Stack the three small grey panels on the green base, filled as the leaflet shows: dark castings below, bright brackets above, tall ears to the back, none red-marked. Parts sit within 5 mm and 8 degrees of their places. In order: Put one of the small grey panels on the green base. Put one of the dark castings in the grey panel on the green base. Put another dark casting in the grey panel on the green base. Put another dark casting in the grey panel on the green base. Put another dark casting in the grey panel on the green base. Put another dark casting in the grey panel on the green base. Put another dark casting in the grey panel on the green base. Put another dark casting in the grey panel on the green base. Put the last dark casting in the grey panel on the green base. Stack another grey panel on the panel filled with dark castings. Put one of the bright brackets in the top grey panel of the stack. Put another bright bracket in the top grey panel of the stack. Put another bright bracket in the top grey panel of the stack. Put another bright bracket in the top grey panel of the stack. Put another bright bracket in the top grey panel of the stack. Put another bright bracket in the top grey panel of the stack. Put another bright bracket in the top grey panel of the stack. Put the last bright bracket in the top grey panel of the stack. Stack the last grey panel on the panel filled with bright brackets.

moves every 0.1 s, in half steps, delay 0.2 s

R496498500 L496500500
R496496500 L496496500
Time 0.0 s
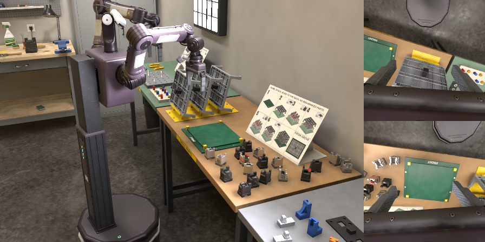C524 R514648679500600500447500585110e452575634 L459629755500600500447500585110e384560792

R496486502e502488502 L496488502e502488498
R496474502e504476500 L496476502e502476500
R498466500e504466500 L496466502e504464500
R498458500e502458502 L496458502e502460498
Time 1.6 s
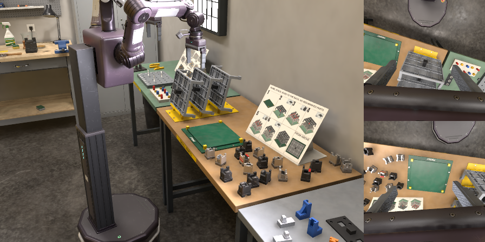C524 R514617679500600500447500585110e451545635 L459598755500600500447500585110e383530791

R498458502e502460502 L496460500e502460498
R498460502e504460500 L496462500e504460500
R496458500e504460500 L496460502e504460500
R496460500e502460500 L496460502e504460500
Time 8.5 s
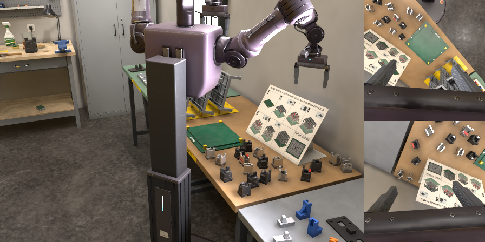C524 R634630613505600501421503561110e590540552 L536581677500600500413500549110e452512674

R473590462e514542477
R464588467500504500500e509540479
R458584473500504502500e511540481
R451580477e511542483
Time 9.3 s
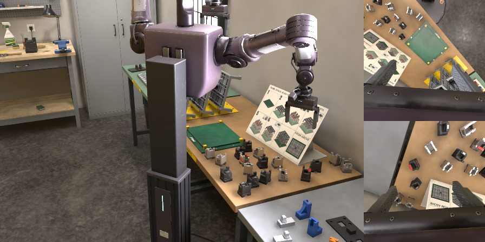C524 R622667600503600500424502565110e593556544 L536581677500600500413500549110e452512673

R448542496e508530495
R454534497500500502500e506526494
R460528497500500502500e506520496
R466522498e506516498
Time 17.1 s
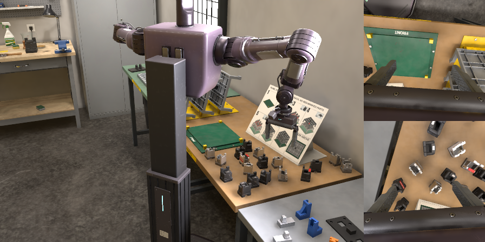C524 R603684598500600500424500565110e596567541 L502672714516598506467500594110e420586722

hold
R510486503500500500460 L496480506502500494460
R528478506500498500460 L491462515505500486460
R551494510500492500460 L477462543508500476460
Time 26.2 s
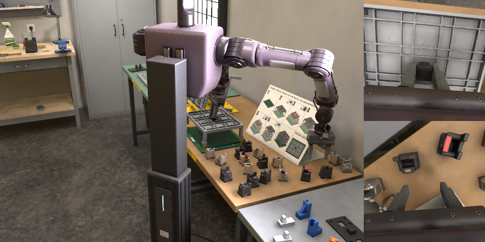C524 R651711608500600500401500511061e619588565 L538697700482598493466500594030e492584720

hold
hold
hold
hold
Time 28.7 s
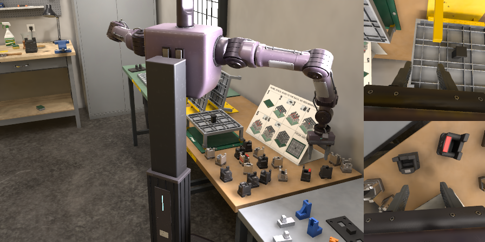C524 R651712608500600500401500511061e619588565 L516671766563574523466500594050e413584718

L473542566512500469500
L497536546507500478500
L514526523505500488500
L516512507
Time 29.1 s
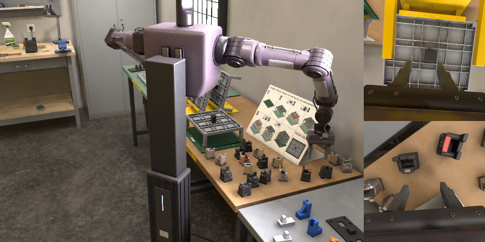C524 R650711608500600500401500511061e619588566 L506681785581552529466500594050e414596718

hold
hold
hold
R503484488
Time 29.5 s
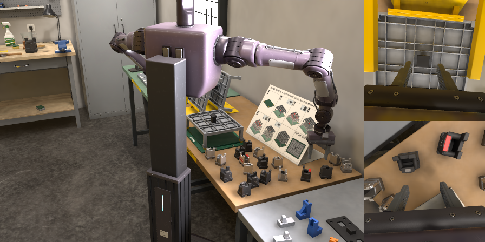C524 R651711608500600500401500511061e619588566 L508683787582549530466500594050e417598719

R510476477498498500500
R521488459500494500500 L500498498
R528506448500494500500
R523514451500496500500
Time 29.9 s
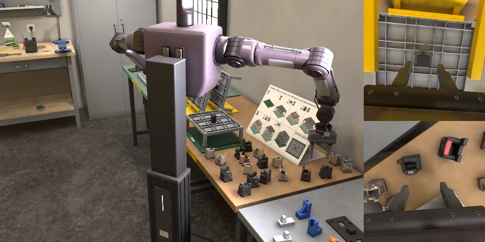C524 R652709606500600500401500511061e618586564 L508683787582549530466500594050e417598719

R514514469
R505508484500498500500
hold
hold
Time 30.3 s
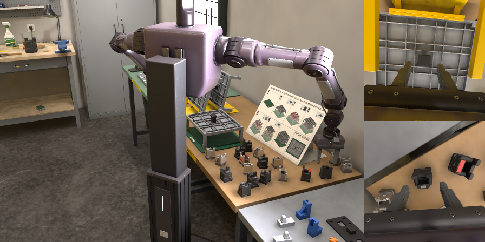C524 R657711597500600500400500507061e618586563 L508683787582549530466500594050e417598719

hold
hold
hold
R498498498
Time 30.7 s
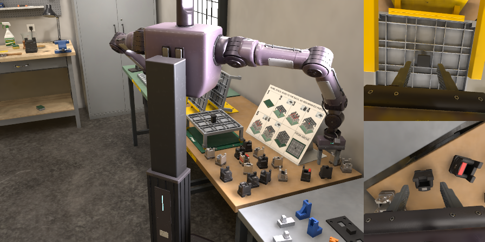C524 R657712596500600500400500507061e618586563 L508683787582549530466500594050e417598719

hold
R496498498
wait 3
R498518498
R498538500
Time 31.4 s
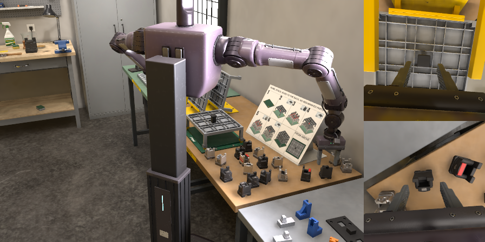C524 R657712596500600500400500507061e618586563 L508683787582549530466500594050e417598719

R498548500
R500548500
R498540500
R498528498
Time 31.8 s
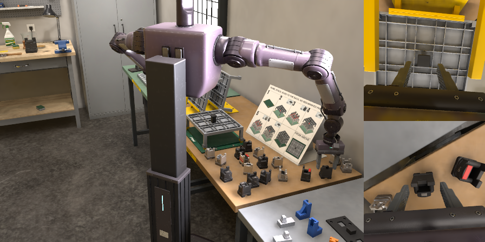C524 R657719596500600500400500506061e619590567 L508683787582549530466500594050e417598719

R498514498
hold
hold
R498498498500500500471
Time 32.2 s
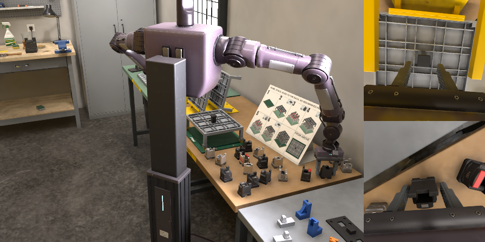C524 R657726596500600500400500507061e620595570 L508683787582549530466500594050e417598719

hold
hold
hold
hold
hold
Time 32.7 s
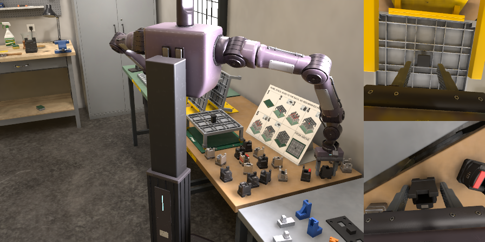C524 R657726596500600500400500507053e620595570 L508683787582549530466500594050e417598719

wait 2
R498494500
R498476500500498500500
R496456502500494500500
R483438519500484498500
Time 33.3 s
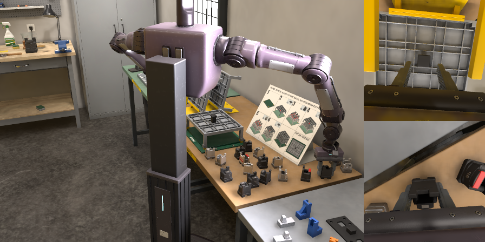C524 R657725596500600500400500506045e620593569 L509683787582549530466500594050e417598719

R465430540500472498500
R448436557500468500500
R439446568500466502500
R435454574500466502500
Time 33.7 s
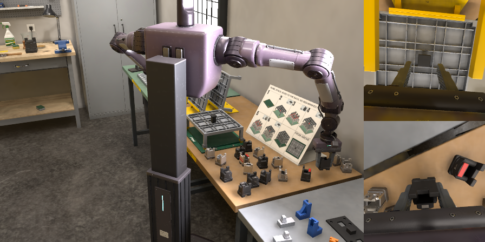C524 R654714600501600500400501494045e618587565 L509683787582549530466500594050e417598719

R435456576500466500500
R435460576500466500500
R435462574500466500500
R433468576502466500500
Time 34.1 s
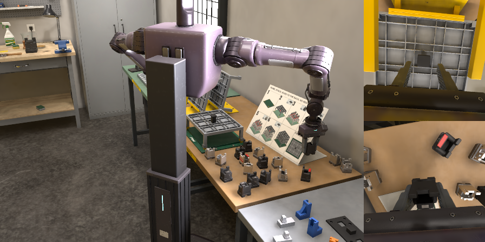C524 R640704616500600500405500469045e618585564 L508683787582549530466500594050e417598719

R431472577502466500500
R430482579500466502500e522532558
R430490581500466502500e523532572
R430492581500466500500
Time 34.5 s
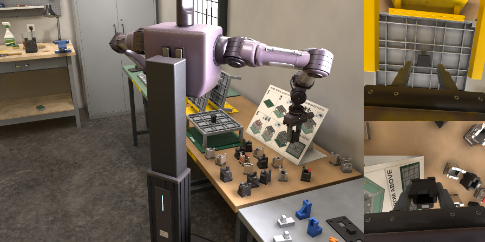C524 R626697633500600500416500445045e620589569 L508683787582549530466500594050e417598719

R429494577500466500500
R429494577500466500500
R430494579500466500500
R430496579502466500500
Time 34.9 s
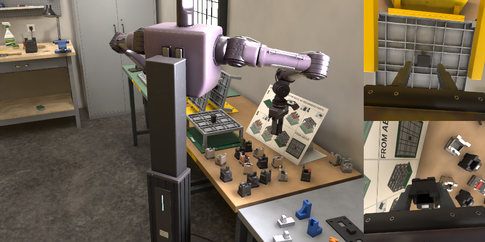C524 R611696651500600500434500425045e625596585 L508683787582549530466500594050e417598719

R430496579502466500500e493520600
R428494579500466500500e488502611
R430494579500466500500e482488617
R431494577500466500500e474478615
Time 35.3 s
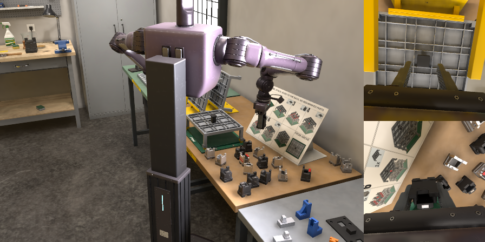C524 R596695669500600500455500411045e624603605 L508683787582549530466500594050e417598719

R431494577502466500500e462480612
R431494577502466500500e453492603
R433496576500466500500e445502595
R433496578500466502500e440504586
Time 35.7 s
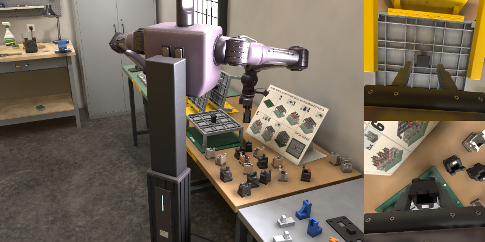C524 R578695689500600500484500401045e616599635 L508683787582549530466500594050e417598719

R433496578502466502500e432502584
R433498578502466500500
R433500576502468500500
R437502572502470500500
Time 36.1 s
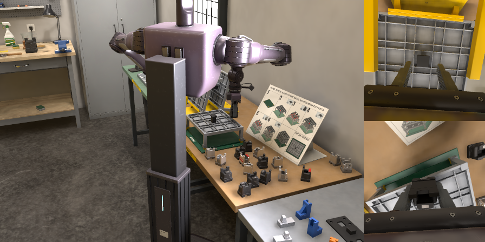C524 R565695705500600499507499400045e606600649 L508683787582549530466500594050e417598719

R444506562502472500500
R461510543502482500500
R476510524502492500500
R491504507
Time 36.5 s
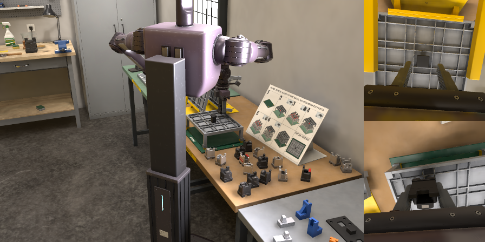C524 R550697723500600499531499405045e585600665 L508683787582548530466500594050e416598719

hold
R502498496
hold
hold
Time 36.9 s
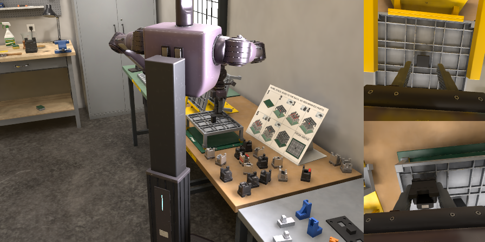C524 R548698725500600500533500406045e583601666 L508683787582549530466500594050e416598719

R500496496500498500500
hold
R502502496500500500500
R504514496
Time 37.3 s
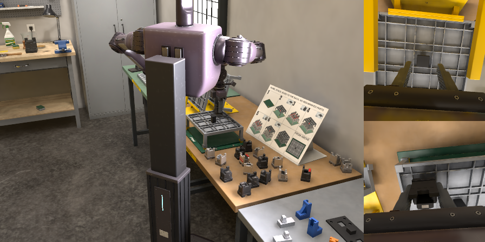C524 R548698725500600500534500406045e583601666 L508683787582548530466500594050e417598719

R502520496
R502516498
R500510498500500498515
hold
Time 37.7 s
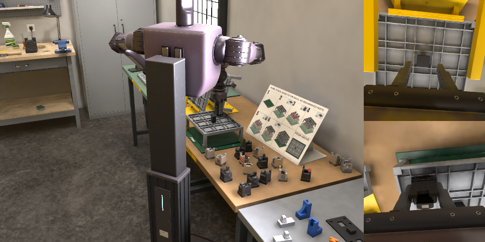C524 R548702725500600500534500406045e582603666 L508683787582549530466500594050e417598719

hold
hold
hold
hold
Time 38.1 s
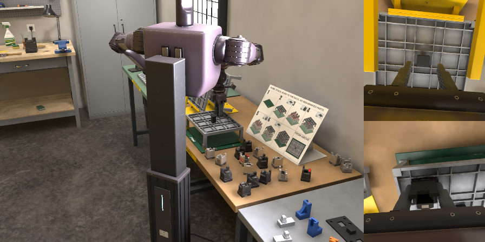C524 R548703725501600500534499406049e581603666 L508683787582548530466500594050e417598719

R502486496
R502466496
R500438496
R500414496e516452501
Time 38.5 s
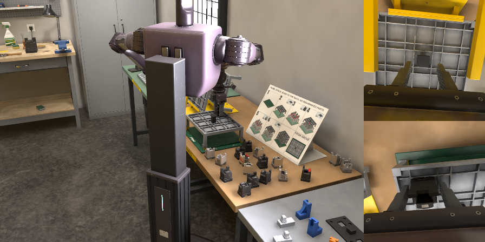C524 R549701725501600500534499406060e582602666 L508683787582548530466500594050e417598719

R509410481502502500500e530432498
R521426451500504500500e552432477
R535456422498506502500
R544488407500508502500
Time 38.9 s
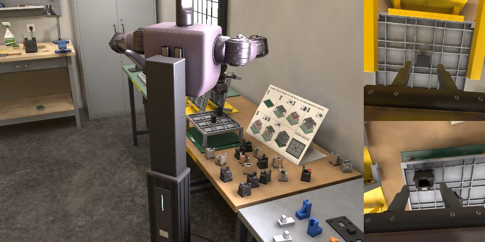C524 R550684723501600501533500406060e591589664 L508683787582548530466500594050e417598719

R549512399500508500500
R547522399498506500500
R543530403498506500500
R543536405500508500500
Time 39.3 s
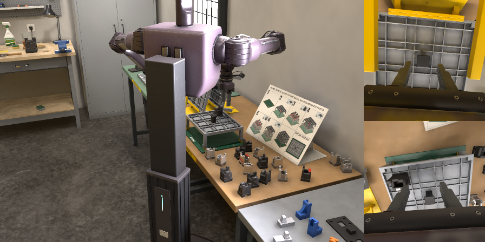C524 R558682706501600501528501404060e604588653 L508683787582548530466500594050e417598719

R543538405500508500500e547514429
R545536403498506500500e543508427
R543540405500506502500e535510424
R540546409500508502500e529518422
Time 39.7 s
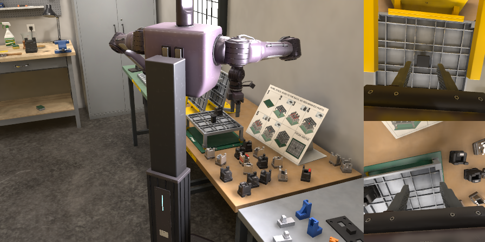C524 R567689685501600500523500403060e616592637 L508683787582548530466500594050e417598719

R535556422500508500500e520522435
R528568440500506500500
R519566463500504500500
R507550482
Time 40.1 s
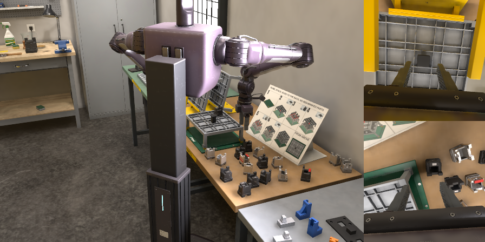C524 R577702664500600500517500401060e624597618 L508683787582549530466500594050e417598719

R503530492500502500500
R500512498
hold
hold
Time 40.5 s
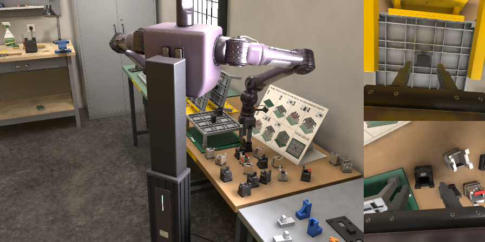C524 R579711661500600500515500401060e623600617 L508683787582549530466500594050e417598719

hold
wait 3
R502500498
hold
hold
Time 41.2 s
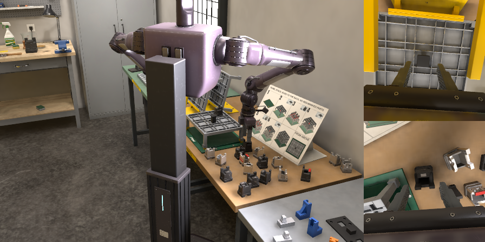C524 R578711661500600500515500401060e623600617 L508683787582549530466500594050e417598719

hold
R500518496
R500538496
R502540498
R502530498
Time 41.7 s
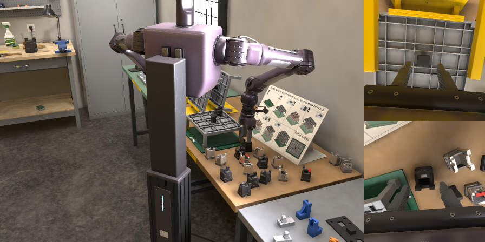C524 R579714661500600500515500401060e622602618 L508683787582548530466500594050e417598719

R500516496500498500500
R500504496
hold
R500498498500500500472
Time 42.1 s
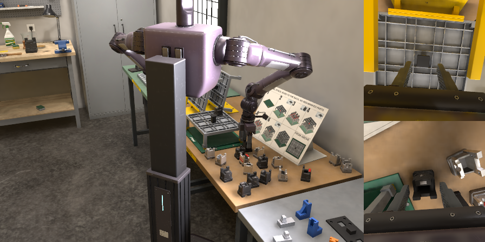C524 R579720661500600500515500401060e622605619 L508683787582549530466500594050e417598719

hold
hold
hold
hold
hold
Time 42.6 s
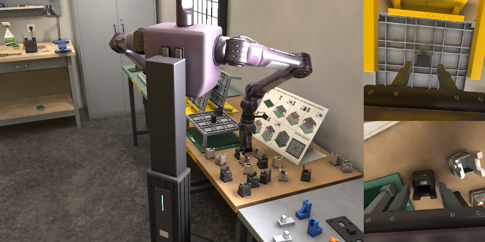C524 R579720661500600499516499401044e621605619 L508683787582549530466500594050e417598719

R500498496
R500482498
R500464498
R500452500e508472497
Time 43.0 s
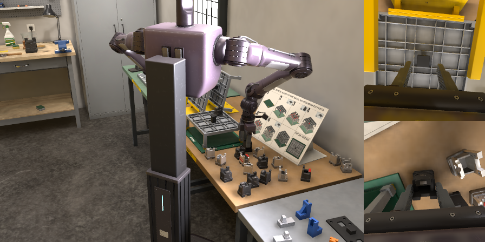C524 R579719661500600499516499401043e622604619 L508683787582549530466500594050e417598719

R500450496502492500500
R500468498502456500500
R500488498500414500500
R500498500500396500500e496482524
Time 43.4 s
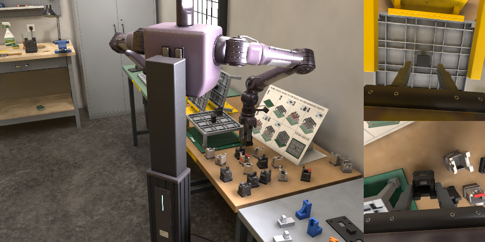C524 R579710661500600500522500403043e623600617 L508683787582548530466500594050e417598719

R500498500500394500500
R500498498500394500500e499492510
R498496498502392500500
R500498494502392500500e500498500
